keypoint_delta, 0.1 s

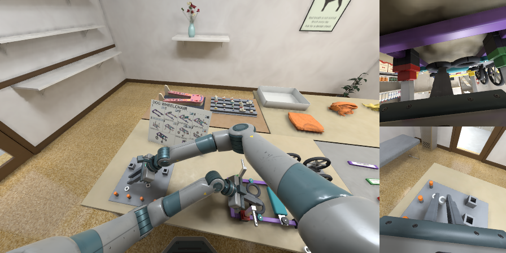R -306 652 295, -76 64 -11, -14 0 99, 21. L 325 672 192, 85 50 -17, 20 0 98, 0. Base. Head 0 43. Camera 710, 0 68 73, 100 0 0

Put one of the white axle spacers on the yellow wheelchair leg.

R500500500497500520503500480 L497500483499499493497499493 B506489514
